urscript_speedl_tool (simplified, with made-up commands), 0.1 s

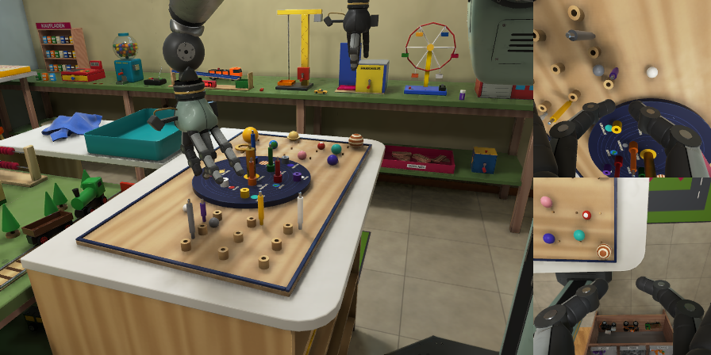R 253 184 1252, 0 100 0, 29 0 96, 31, tips 0 -25 145, 23 102 129, 0 23 146, -23 102 129. L -143 320 791, 6 100 -6, -65 9 76, 14, tips 0 17 145, 23 -100 131, 0 -15 146, -23 -103 129. Base. Camera 435, -1 40 92, 100 3 0

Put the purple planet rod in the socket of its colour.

right: speedl(in_tool([0.000, -0.004, -0.001, 0.00, 0.00, 0.00]), a=5)
right: rq_move(193)
right: set_thumb([0.000, 0.000, 0.000])
right: set_index([0.000, 0.000, 0.000])
right: set_middle([0.000, 0.000, 0.000])
right: set_ring([0.000, 0.000, 0.000])
left: speedl(in_tool([0.053, -0.048, 0.066, 0.00, -0.03, -0.44]), a=5)
left: rq_move(226)
left: set_thumb([0.000, 0.000, 0.000])
left: set_index([0.000, 0.000, 0.000])
left: set_middle([0.000, 0.000, 0.000])
left: set_ring([0.000, 0.000, 0.000])
set_base([0.000, 0.000, 0.00])
